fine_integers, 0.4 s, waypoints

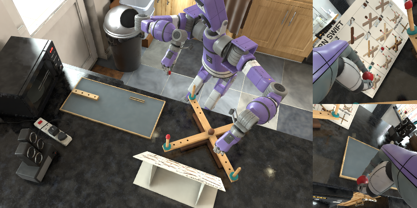R 380 -25 203, 0 0 -100, 98 22 0, 7, tips 14 32 124, 15 63 126, 7 45 62, -10 43 55. L 523 500 205, 0 -1 -100, -100 2 0, 8, tips 15 -31 124, 15 -62 125, 6 -45 63, -10 -42 56. Base. Camera 1091 701 1345, -37 -43 -82, -77 64 1
38007,-2542,20287,-19646,-24478,28,734,1448,3162,12405,1518,6258,12558,679,4533,6241,-994,4330,5549,52254,50014,20518,21931,-22439,71,769,1517,-3064,12426,1534,-6158,12543,632,-4507,6347,-1009,-4234,5620,0,0,0

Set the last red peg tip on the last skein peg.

34881,6571,21880,-19539,-24563,28,0,1502,4463,12014,1748,4857,12137,676,4534,6232,-992,4334,5541,51268,59422,22971,23833,-20487,-71,0,1605,-4468,12031,1758,-4780,12137,626,-4508,6336,-1007,-4239,5615,2,-5,2
